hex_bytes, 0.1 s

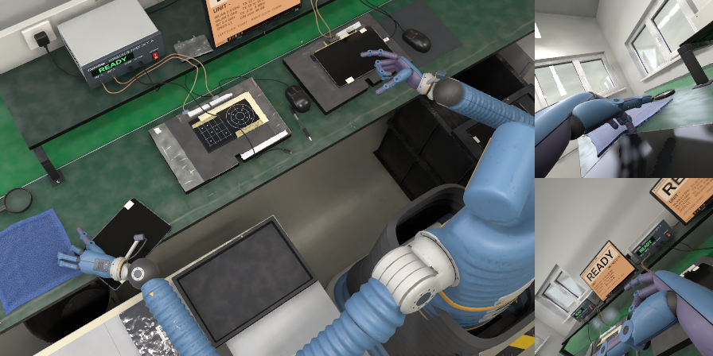R 365 1432 997, -97 -4 -23, -23 3 97, 85, tips 15 -27 139, 15 111 142, 6 34 81, -9 31 71. L -487 1673 507, -64 69 34, 75 66 8, 0, tips 85 -62 121, 23 -43 136, 6 -80 142, -10 -81 138. Camera 1678, 4 91 41, 100 -4 0

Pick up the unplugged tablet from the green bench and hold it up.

7FF8027FB8008008004578008008008008008008008008008008008007B481D7C08057F47EFFFF8008008007FB8217EA800800800800800800
